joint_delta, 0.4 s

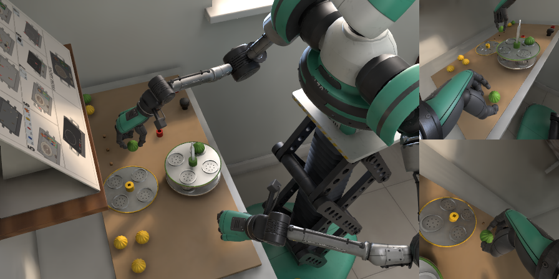R joints 19 25 -14 100 9 -78 32, 537 -264 98, 1 0 -100, 97 -26 1, 17, tips 15 24 124, 15 69 126, 6 43 69, -10 40 61, -22 40 55. L joints 27 56 -53 111 75 -44 7, 378 95 70, -26 -33 -91, -79 61 0, 27, tips 15 -18 125, 15 -76 126, 7 -44 74, -10 -40 66, -22 -39 59. Torso joints 377. Base. Camera 718 609 1152, -29 -57 -77, -89 45 0

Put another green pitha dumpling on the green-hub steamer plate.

R471451428609433417549485t500504499i500496499m500500501r500500501l500500500 Lt500500500i500500500m500500500r500500500l500500500 B500500500
